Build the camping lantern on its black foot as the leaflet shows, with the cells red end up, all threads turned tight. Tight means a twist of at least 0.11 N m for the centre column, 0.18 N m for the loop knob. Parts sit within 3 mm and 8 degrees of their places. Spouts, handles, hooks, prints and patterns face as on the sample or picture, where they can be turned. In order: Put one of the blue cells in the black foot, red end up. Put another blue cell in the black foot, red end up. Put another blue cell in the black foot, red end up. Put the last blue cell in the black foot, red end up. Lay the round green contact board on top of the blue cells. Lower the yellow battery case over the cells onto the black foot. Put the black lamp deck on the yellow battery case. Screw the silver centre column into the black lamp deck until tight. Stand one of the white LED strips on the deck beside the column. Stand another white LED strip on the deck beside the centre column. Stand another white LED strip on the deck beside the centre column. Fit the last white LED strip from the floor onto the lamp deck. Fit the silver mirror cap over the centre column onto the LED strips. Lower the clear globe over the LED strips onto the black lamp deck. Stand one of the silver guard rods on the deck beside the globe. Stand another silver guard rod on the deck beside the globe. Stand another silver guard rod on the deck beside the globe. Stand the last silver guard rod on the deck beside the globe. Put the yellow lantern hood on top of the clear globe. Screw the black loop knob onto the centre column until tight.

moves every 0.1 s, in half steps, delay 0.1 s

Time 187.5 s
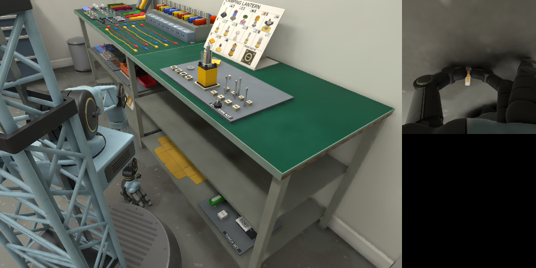C537 R396821499498598482590493457004t500484658i530614666m500512660r470613666e397638503

Ri500497502r500492505
Ri500495503r500492505
R500500500502500500500r500492505
R500494500i500495504
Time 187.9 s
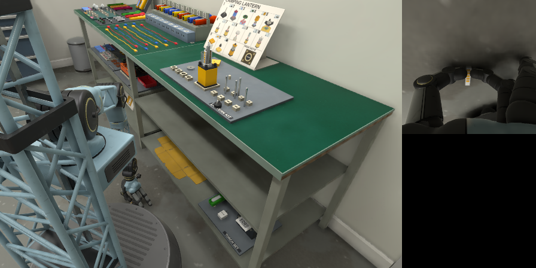C537 R396821499499598482590493457004t500484658i530612667m500512661r470604672e397638503

R498488500i500493504
R500486502
R500484500i500498501
R500484500i500496502r500499500
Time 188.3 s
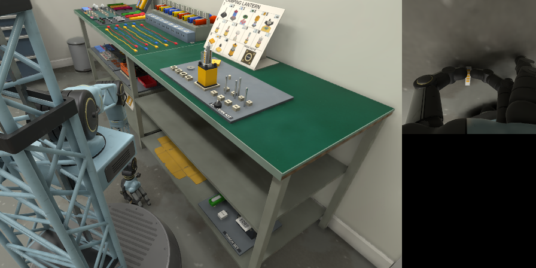C537 R396819499498598482590494457004t500484658i530605671m500512661r470601674e398635504

R500484500
R500486500
R500486500i500497502
hold
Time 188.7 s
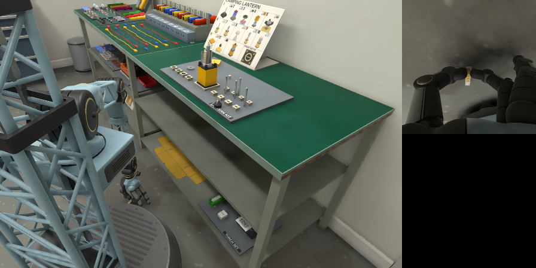C537 R396816499498598482590494457004t500484658i530602673m500512661r470600674e398632505

R500496500
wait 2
Ri500501499m500494497
R500496500e500496500
R500486500e500488500
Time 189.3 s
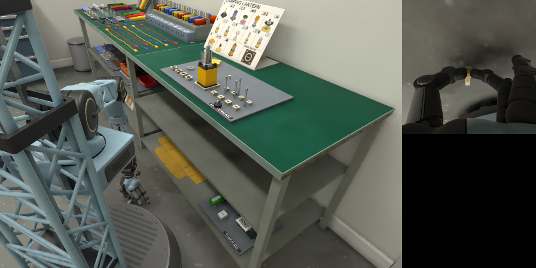C537 R396815499498598482590494457004t500484658i530601674m500512661r470600674e398631505

R500476500i500499500e500476498
R500466500e500468498
R500458500e500460500
R500450502e500452502
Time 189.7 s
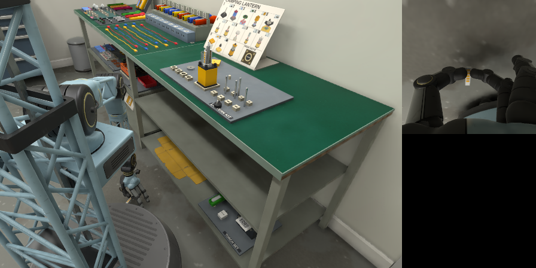C537 R396809499498598482590494457004t500484658i530600674m500512661r470600674e398624505

R500442500e500444504
R500444500e500446502
R500450500e500450502
R500458500e500458500
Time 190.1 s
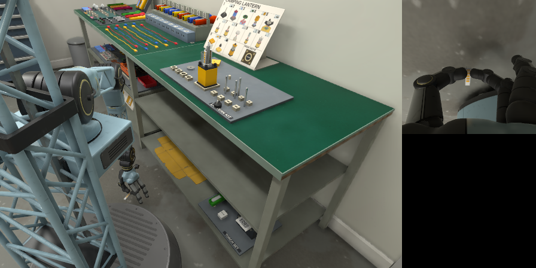C537 R396798499498598482590494457004t500484658i530600674m500512661r470600674e398613506

R500460500e500462500
R500462500e500462498
R500458500e500458498
R500454500e500454500
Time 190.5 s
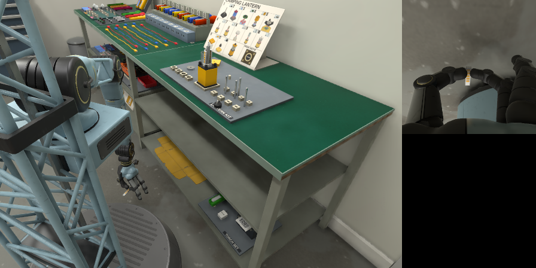C537 R396790499498598482590494457004t500484658i530600674m500512661r470600674e398605506

R500456500e500456500
R500456500e500456500
R500454500e500454500
R500452500e500454500
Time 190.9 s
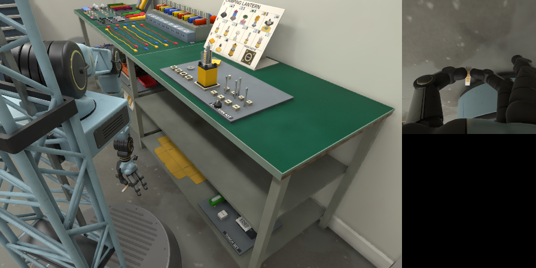C537 R396780499498598482590494457004t500484658i530600674m500512661r470600674e398595506

R500454500e500454500
R500454500e500456500
R500456500e500458500
R500458500e500458500
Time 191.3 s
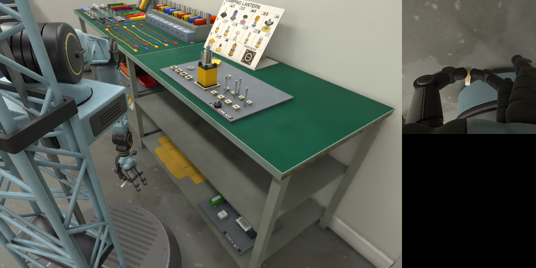C537 R396771499498598482590494457004t500484658i530600674m500512661r470600674e398586506

R500460500e500462500
R500460500e500460500
R500460500e500460500
R500460500e500460500
